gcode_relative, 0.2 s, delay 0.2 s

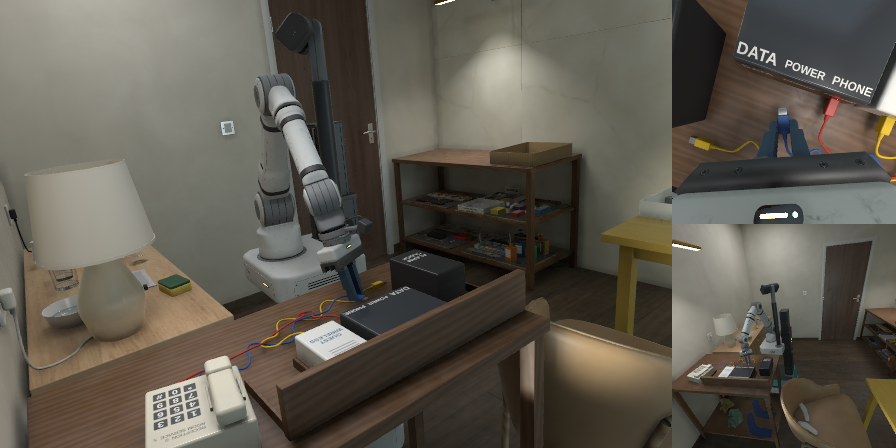R 119 549 56, -12 23 -97, 89 46 0, 16. Base. Camera 594 1357 479, -47 -84 -27, -85 51 -11

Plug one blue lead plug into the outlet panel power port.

G91 G1 X-0.8 Y7.1 Z-7.8 A0.1 B-0.2 C-6.6 S0.0
